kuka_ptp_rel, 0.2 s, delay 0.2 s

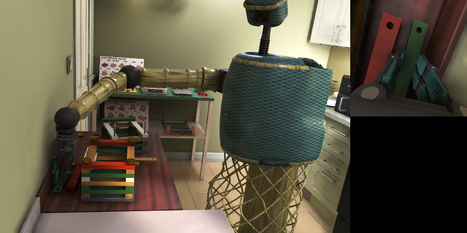R joints 90 17 77 69 96 67 -27, 928 34 25, 11 15 -98, 97 -23 7, 27. Torso joints 670. Base. Camera 990 1165 626, -40 -87 -29, -92 39 9

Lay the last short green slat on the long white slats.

PTP_REL {A1 1.43, A2 0.90, A3 1.75, A4 1.24, A5 0.42, A6 2.38, A7 -0.67}
GRIP(0.0)
